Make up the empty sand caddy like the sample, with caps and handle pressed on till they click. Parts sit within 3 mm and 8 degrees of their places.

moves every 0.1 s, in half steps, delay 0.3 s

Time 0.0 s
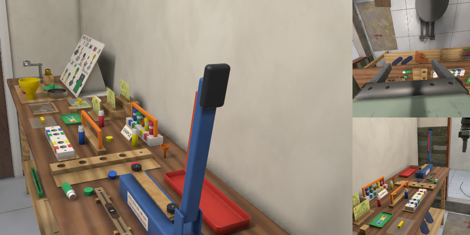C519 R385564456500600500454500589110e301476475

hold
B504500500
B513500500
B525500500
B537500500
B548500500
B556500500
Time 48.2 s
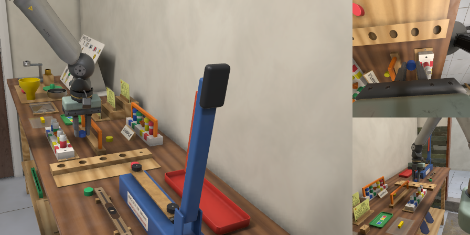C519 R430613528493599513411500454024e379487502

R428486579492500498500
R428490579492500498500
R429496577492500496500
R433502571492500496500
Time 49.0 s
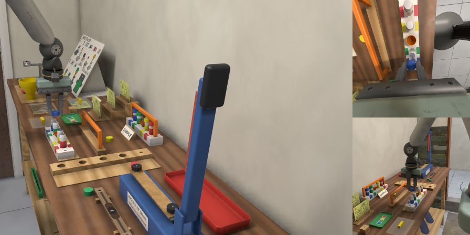C519 R399609562500600501411500454024e360478523

R500500500
hold
hold
R500504500
R500510500
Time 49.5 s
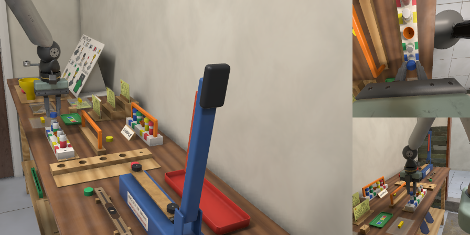C519 R397612565500600500411500454024e361479527

R500514500
R500516500
R500520500
R500522500
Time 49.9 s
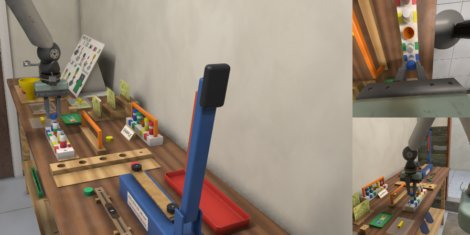C519 R397613565500600500411500454024e362479528

R500518500
R500518500
hold
hold
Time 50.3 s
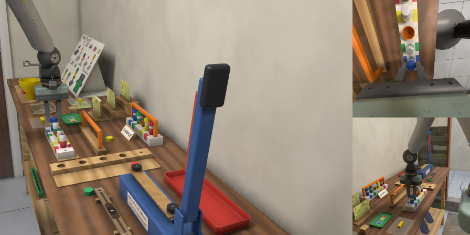C519 R397617565500600501411500454024e365481529

hold
R500510498
R498502498500500502522
hold
R500500500
hold
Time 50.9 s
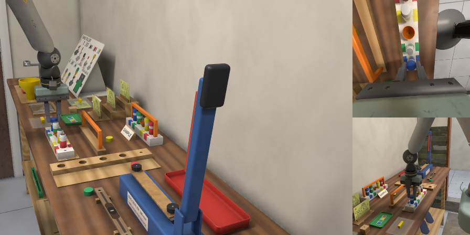C519 R397617565500600501411500454024e365481530

R502496500
R502480498
R504464492500498498500
R515464469500494498500
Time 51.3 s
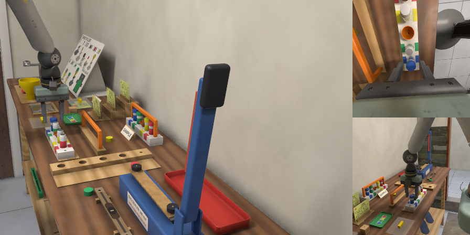C519 R397617564499600500411500454046e365481529

R533474443500492500500
R546486420500490502500e498494464
R550496410500488500500
R552504406500488500500
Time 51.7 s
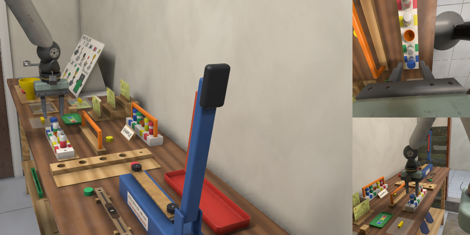C519 R398611561501600501412501452046e361478525

R552508404498488500500
R552508404498488500500
R552510404500488500500
R554510404500488500500
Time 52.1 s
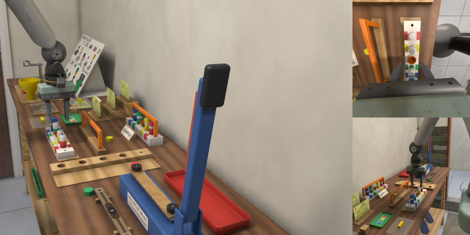C519 R409610543500600501417500445046e362478517

R552510404498488498500
R552508406498488498500
R552510406500488500500
R552510404500488500500
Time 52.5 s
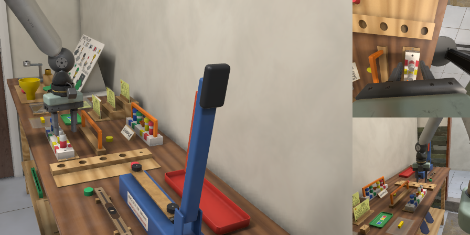C519 R421612521499600501422500437046e369481507

R552510404500488498500
R552510406500488498500
R552514406498488500500
R552520408498488500500
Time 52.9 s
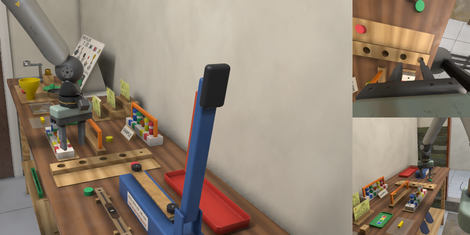C519 R432614500500600500429500430046e375485496

R548526416500490500500
R535530435500492500500
R522530461498494498500
R511520482498496498500
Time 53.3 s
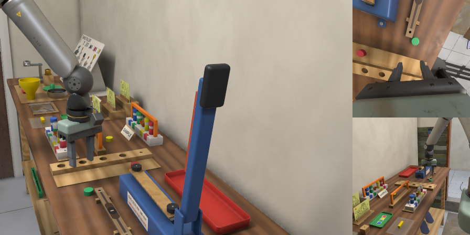C519 R444617480500600500435500424046e382493484

hold
hold
hold
hold
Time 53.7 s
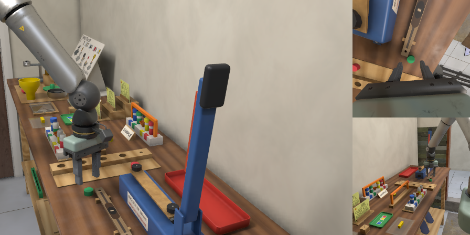C519 R449623470500600500439500420046e386499478

R500524502
R502546502
R502548500
R500534500
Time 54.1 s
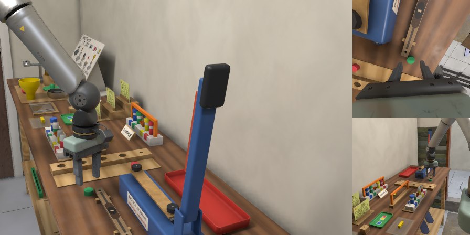C519 R449623470500600500439500420046e387499478

R500518500
hold
hold
R500498500500500500460
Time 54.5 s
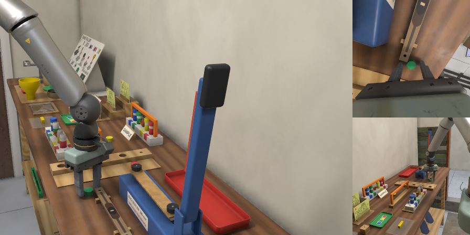C519 R449632470500600500439500420046e391504477

R500500500500500500460
R500500500500500500462
hold
R500496500
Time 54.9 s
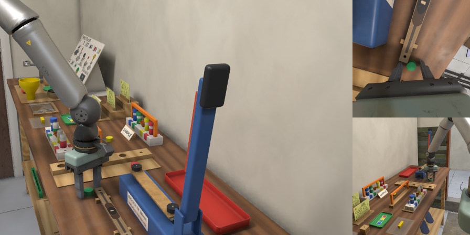C519 R450633470500600500439500420038e391505477

R500480502
R498462506500502500500
R485454525500506500500
R470456549502508500500
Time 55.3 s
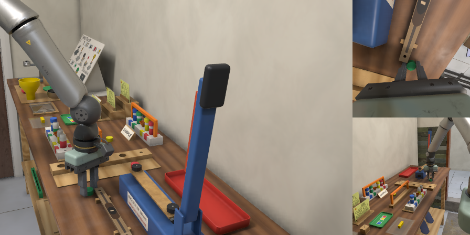C519 R450632470500600500439500420024e391505477

R461462570500510500500
R454468582500512502500
R452472588500512502500e469458561
R450476588500512500500
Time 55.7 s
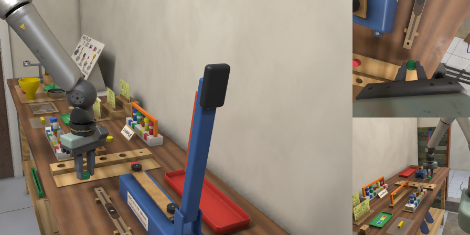C519 R445622477501600500436501423024e386497481

R450478588500512500500
R450480586502512500500
R450480588502512502500
R452480590500512502500
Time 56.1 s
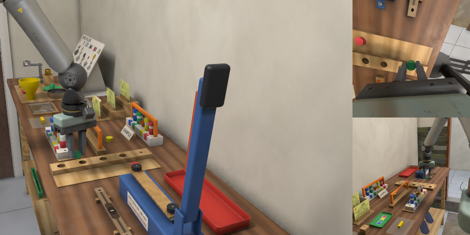C519 R434616497501600499429500430024e379488494

R452478590500512500500
R450478588500512500500
R450480588500512500500
R452482588502512502500
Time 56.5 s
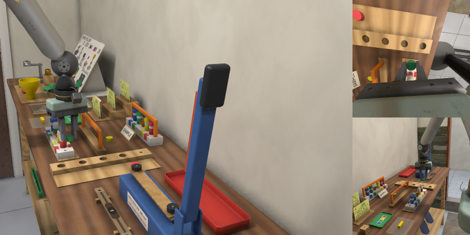C519 R424612516500600500423500437024e371482504

R450484588502512502500
R450488588500512500500
R452500586500512500500
R457512578500512500500
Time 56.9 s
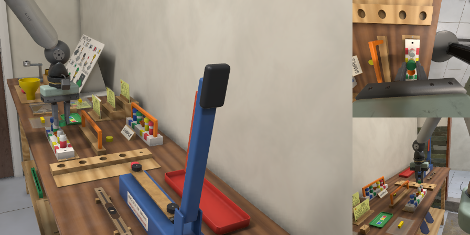C519 R413607536500600500417500444024e362478513

R472526553500508500500
R485532529502506500500
R496522510
R498506502
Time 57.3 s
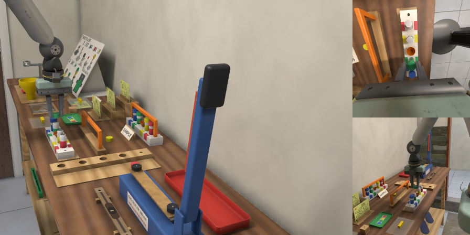C519 R403608553501600499412500452024e359477520

hold
hold
R500506500
R498510500
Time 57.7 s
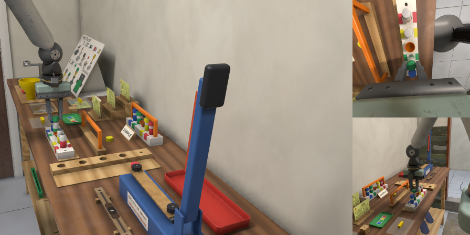C519 R401612556500600500411500454024e362479523

R498514500
R500516500
R502520500
R500522500
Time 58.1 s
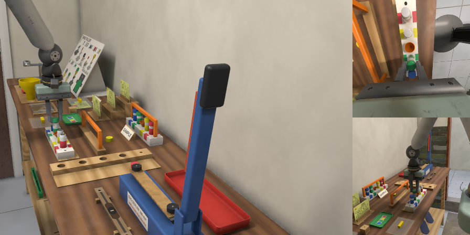C519 R401613556500600500411500454024e362479524

R500518500
R500522500
hold
hold
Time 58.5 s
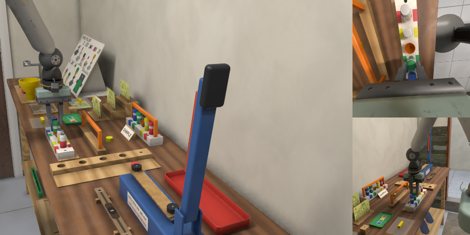C519 R401616556501600500411501454024e365480525

R498516498
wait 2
R498508498
R498502498498500502522
hold
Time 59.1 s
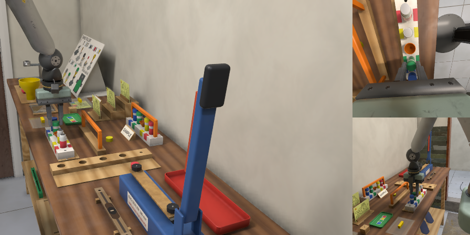C519 R402617556501600501411501454024e366481526

R500500500
hold
R500496500
R502478500
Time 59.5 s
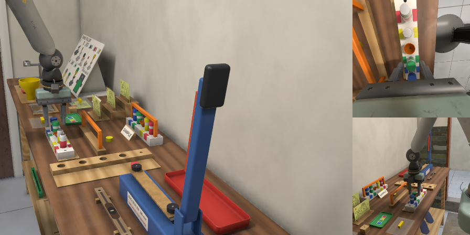C519 R401617556500600500411500454046e366481526

R508458502
R534452505
R566458511
R589470514
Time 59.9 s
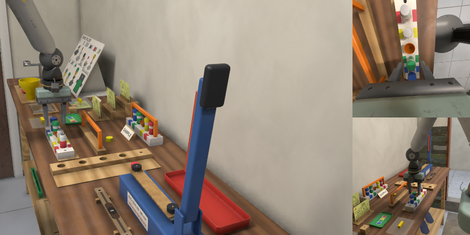C519 R402615556500600500411500454046e364480525

R599480516
R603486515
R603492515
R597508516
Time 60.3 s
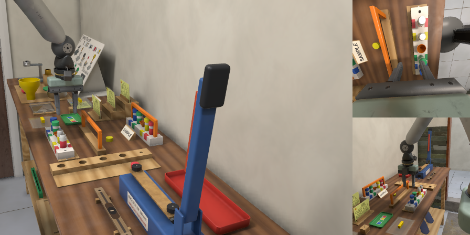C519 R414606558500600500411500454046e365480522

R587528514
R566558509
R544578506
R522574505
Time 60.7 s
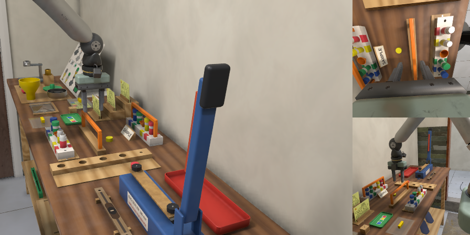C519 R436605561499600500411499454046e378488524

R508556502
R500530500
R500510500
hold
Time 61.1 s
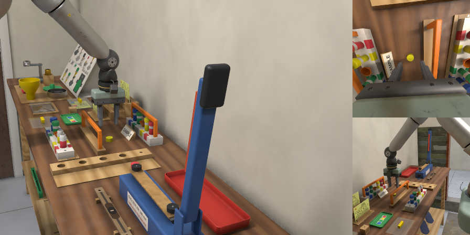C519 R447619563499600499411499454046e391499528

hold
R500524500
R502546502
R502548502
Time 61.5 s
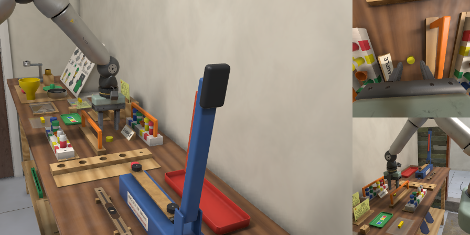C519 R447623563500600500411500454046e392501529

R500534500
R500518500
hold
hold
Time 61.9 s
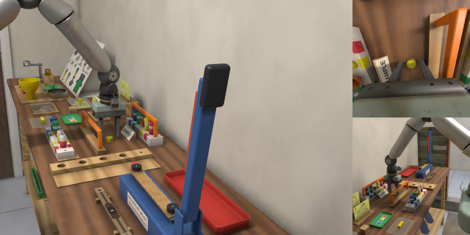C519 R448630563500600500411500454046e396505530

R500498500500500500460
R500500500500500500460
R500500500500500500471
hold
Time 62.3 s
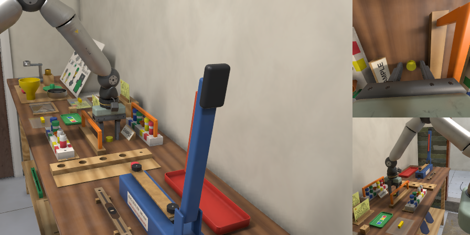C519 R448633563500600500411500454046e397507531

R500496500
R500476500e488484499
R498452498e476470495
R492428496
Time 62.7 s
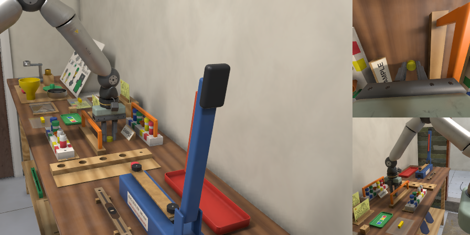C519 R448633563500600500411500454024e397507531

R484414489
R469414479
R451424466
R434446455
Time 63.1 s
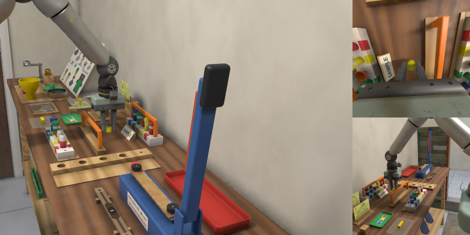C519 R446620562500600500411500454024e392501529

R422468449
R418488444
R416502442
R418512442
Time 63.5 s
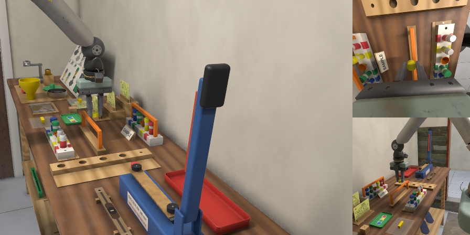C519 R434606554500600500411500454024e378487522

R426520449
R448528464500500500500
R471530481
R488520491
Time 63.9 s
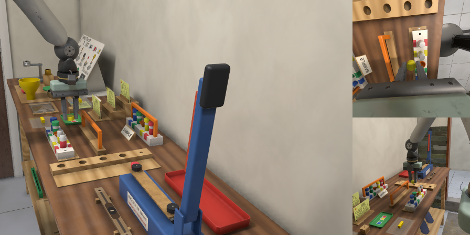C519 R417607542500600500411500454024e365479516

R496508498
hold
hold
hold
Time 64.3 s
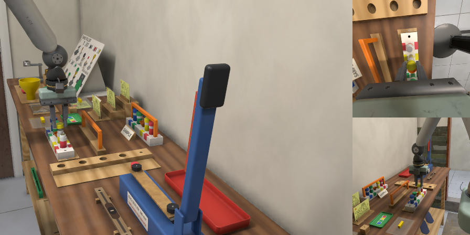C519 R411612538500600500411500454024e364479515

hold
R502504500
R502510500
R502516500
R500518500
R500520500
R500520500
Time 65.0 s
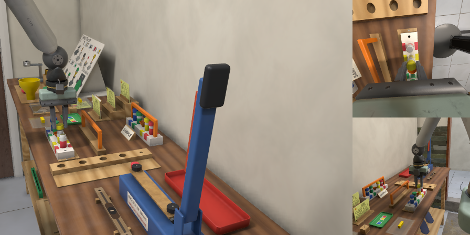C519 R411613538500600500411500454024e365479516

R500518500
R500518500
R500520500
hold
